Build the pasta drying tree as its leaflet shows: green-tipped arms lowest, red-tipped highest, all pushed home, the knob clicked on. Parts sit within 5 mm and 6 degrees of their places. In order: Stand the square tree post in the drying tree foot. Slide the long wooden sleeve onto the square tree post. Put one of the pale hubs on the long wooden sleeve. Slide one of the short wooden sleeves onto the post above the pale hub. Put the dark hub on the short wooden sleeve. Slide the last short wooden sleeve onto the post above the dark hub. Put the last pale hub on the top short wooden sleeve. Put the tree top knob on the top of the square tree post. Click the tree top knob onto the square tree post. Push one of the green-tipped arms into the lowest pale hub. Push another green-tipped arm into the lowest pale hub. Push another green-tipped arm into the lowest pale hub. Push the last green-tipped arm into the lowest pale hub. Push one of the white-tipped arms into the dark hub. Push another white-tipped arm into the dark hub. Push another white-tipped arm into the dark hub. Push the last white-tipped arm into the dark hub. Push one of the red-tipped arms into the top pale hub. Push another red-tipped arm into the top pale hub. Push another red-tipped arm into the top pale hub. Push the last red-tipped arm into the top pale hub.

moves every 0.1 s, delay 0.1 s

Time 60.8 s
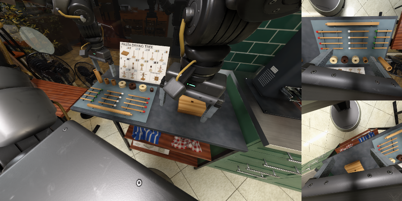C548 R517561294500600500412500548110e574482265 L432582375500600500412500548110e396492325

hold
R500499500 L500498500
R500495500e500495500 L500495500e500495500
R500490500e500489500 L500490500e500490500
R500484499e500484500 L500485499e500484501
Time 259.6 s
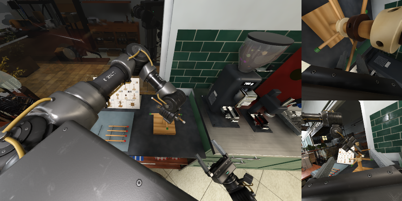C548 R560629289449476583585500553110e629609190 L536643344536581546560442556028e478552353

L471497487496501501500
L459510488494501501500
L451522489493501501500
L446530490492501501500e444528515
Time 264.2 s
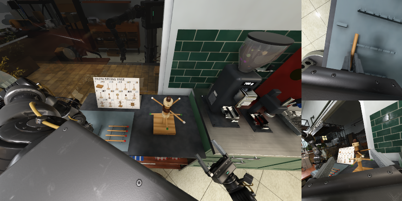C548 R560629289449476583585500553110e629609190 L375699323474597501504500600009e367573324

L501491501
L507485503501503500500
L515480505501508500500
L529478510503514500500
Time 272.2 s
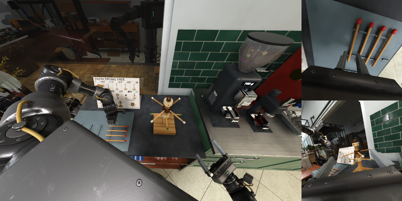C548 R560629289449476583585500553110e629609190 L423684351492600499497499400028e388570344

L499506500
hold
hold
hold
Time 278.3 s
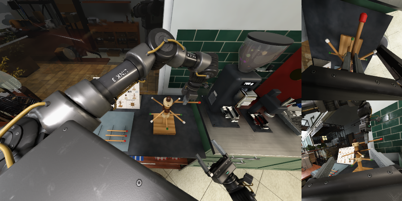C548 R560629289449476583585500553110e629609190 L549628357491600500496500400009e500536337

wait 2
L498500500
L496500501
L494500501
L493500500
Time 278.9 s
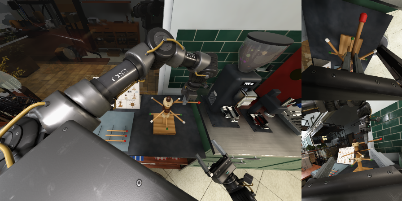C548 R560629289449476583585500553110e628609190 L548628357491600500496500400009e499536338

L492500500
L491500500
L489500500
L488500500
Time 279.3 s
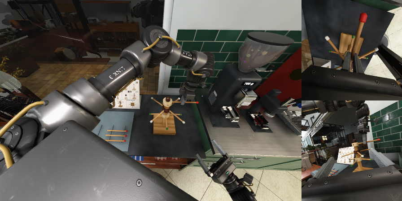C548 R560629289449476583585500553110e628609190 L545628357491600500496500400009e496535340

L489500501
L492500500
L496500500500499500500
L498500500
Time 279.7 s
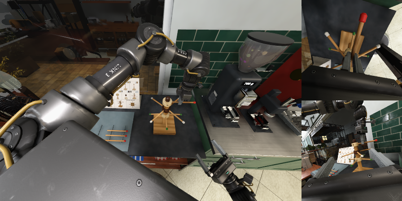C548 R560629289449476583585500553110e629609190 L542628357491600500496500400009e492534343

hold
hold
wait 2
L499500500500500500519
hold
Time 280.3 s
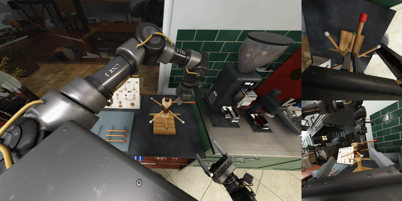C548 R560629289449476583585500553110e629609190 L541628357491600500497500400009e491534343

hold
hold
L500499500
L501495500
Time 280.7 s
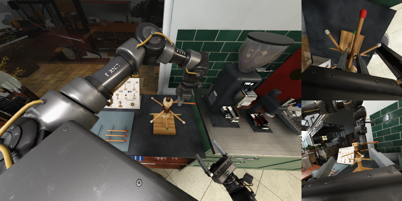C548 R560629289449476583585500553110e629609190 L541628357491600500497500400028e491534344

L501490500
L500481499500500499500
L498472499
L492463499500500498500
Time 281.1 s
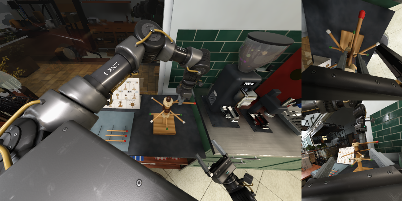C548 R560629289449476583585500553110e628609190 L541624357492600500497500400028e490531343

L486458498499500497500
L475462495e466465505
L464472490500500499500e459468507
L452487485e454479511
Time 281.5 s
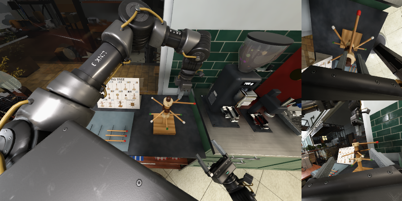C548 R560629289449476582585500553110e628609190 L535608356495600500497500400028e480519345

L446499481499500501500
L443510480499500502500
L443517481500500503500
L444525483
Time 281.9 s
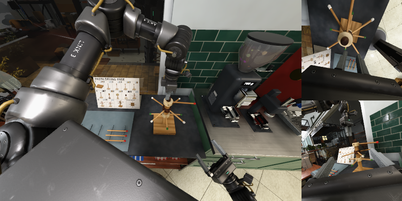C548 R560629289449476582585500553110e629609190 L514606349495600500497500400028e461514350

L448531486
L450537488499500501500
L450542490
L452543492
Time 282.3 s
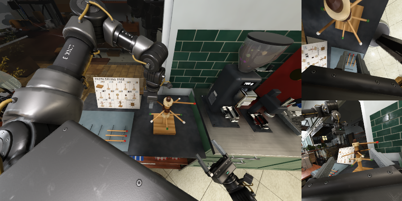C548 R560629289449476582585500553110e629609190 L492618343493600501497500400028e444521356

L453543492
L452543492
L452543492500500501500
L453542492
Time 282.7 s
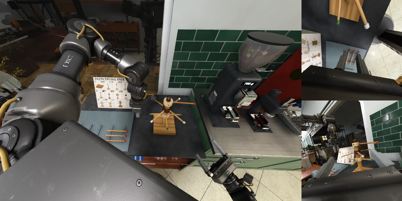C548 R560629289449476583585500553110e629609190 L472637339492600500497500400028e429536359

L453543492
L454543492e449546488
L453543492e446548481
L452542492e445542475
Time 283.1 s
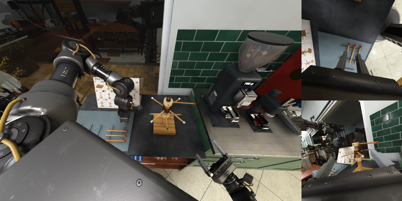C548 R560629289449476583585500553110e628609190 L453655336492600500497500400028e411553357

L454541492
L456538493
L461535493
L469531495
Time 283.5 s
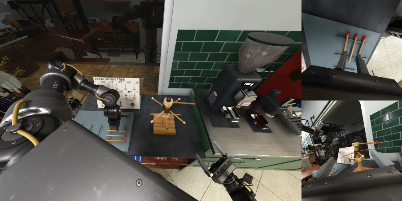C548 R560629289449476583585500553110e629609190 L436671333491600500497499400028e391567347

L476527496e481514483
L483523497e487513487
L489518498e494509493
L496512500e500506498
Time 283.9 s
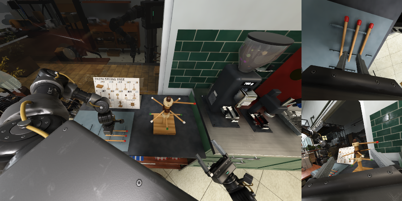C548 R560629289449476583585500553110e629609190 L422684331491600500497499400028e383572340

L499508500e501505499
L501504500
hold
L500500500
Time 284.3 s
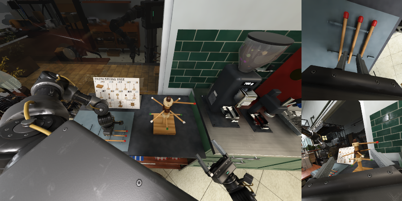C548 R560629289449476583585500553110e629609190 L421688331491600500497500400028e383574339

hold
L500501500
L500506500
L500512500500501501500
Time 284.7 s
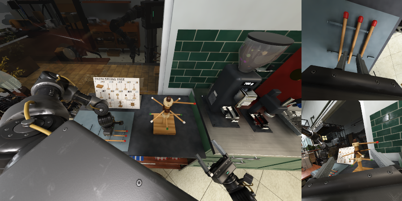C548 R560629289449476583585500553110e629609190 L421688331492600500497500400028e383574339

L500519500
L500524499
L500521500
L500514500500500500472
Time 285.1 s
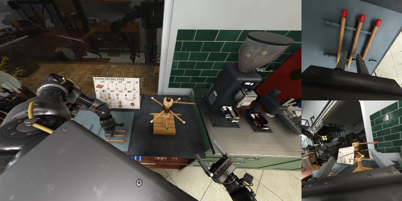C548 R560629289449476583585500553110e629609190 L421694331491600500496500400028e386579340

L500506500
hold
L500500500
hold
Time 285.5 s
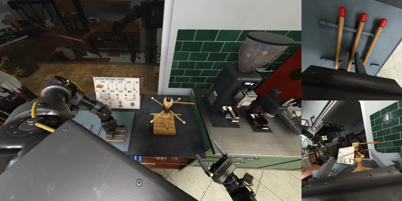C548 R560629289449476583585500553110e629609190 L421699331491600500496500400011e387582340

hold
L500499500
L500495500
L501490501
L505482503499497500500
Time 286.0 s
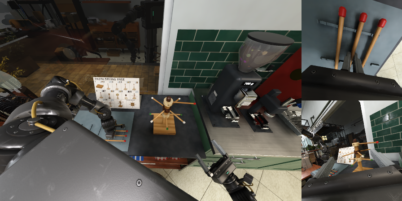C548 R560629289449476583585500553110e629609190 L421699331491600500496500400009e387581340

L511474506498493500500
L521467513496487500500
L530463518495481500500
L539461523493476499500
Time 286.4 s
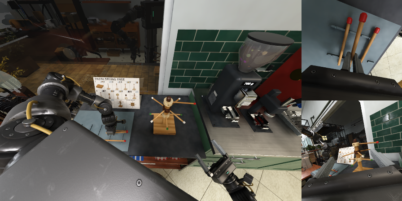C548 R560629289449476582585500553110e629609190 L426688334492600497506497400009e387576342

L545461527492473498500e524481519
L548460529492471498500
L549461529493471497500
L549461529493471496500
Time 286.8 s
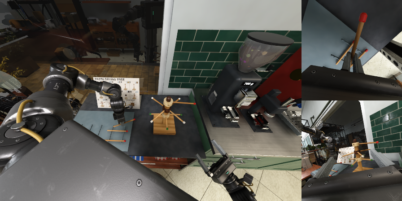C548 R560629289449476583585500553110e629609190 L441674343497599486537488408009e396568349

L549460530493471495500
L549461530494471494500
L549461530495472494500
L549461530496472493500
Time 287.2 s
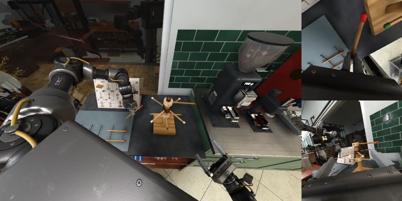C548 R560629289449476583585500553110e629609190 L464656357513596477574475437009e403563353

L549460531497471493500e515487507
L549462532498472493500
L551463532499474493500
L552469530499478495500
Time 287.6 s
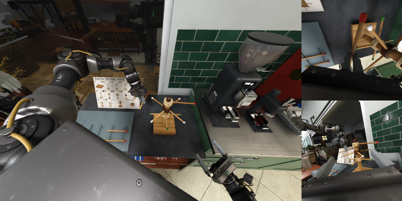C548 R560629289449476583585500553110e629609190 L482641368529594480589466469009e410558356

L554475529500483497500
L553485525500490500500
L552492522501496502500
L546496518501499504500
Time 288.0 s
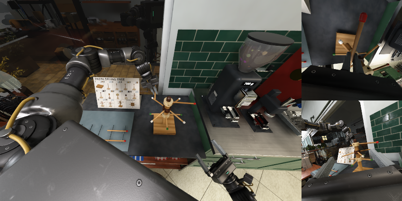C548 R560629289449476583585500553110e629609190 L506629382539591489592461496009e427555360

L538498513501500504500
L526499506
L516499500501500501500
L507500495
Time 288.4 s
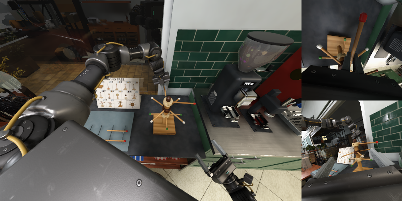C548 R559629289449476583585500553110e628609190 L521627387535593489594465497009e448553361

L502500493
L500501494
L500500495
L500500496
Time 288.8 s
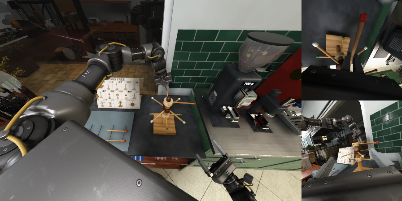C548 R560629289449476583585500553110e629609190 L525627385534593490594465497009e449553361

L500500497
L500500498
hold
hold
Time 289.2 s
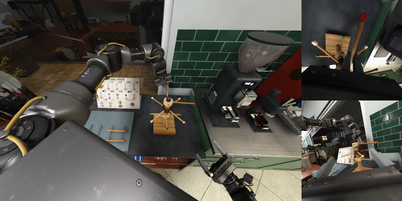C548 R560629289449476583585500553110e629609190 L525627384534593490594465497009e449553361

L500500498
L500500496
L500500494500501500500
L500500493
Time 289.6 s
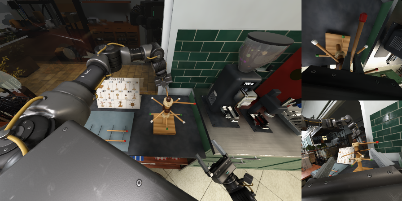C548 R560629289449476583585500553110e629609190 L525628383534593490594465497009e448553361

L499500491
L499500490
L499500489
L500500488
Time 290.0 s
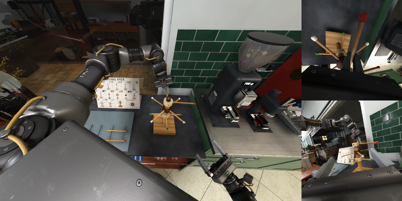C548 R560629289449476583585500553110e629609190 L525628379534593490594465496009e446554361

L500500489
L500500492
L499500496
L499500498
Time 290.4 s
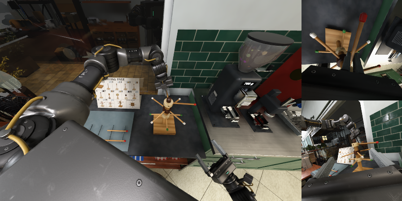C548 R560629289449476583585500553110e629609190 L525628376534593490594465496009e444555361

hold
L500500499
hold
hold
L500500499500500500519
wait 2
